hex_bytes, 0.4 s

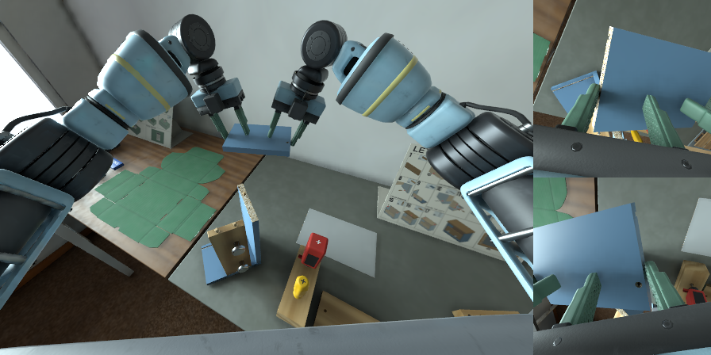R 42 256 415, -31 95 5, 94 31 -13, 55. L -85 253 433, 30 95 -4, 95 -30 -12, 54. Base. Head -3 45. Camera 1375, 0 70 71, 100 0 0

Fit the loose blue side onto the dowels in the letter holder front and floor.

50B5DE85781674B65886D45061F6F17FB892643899800800800800800
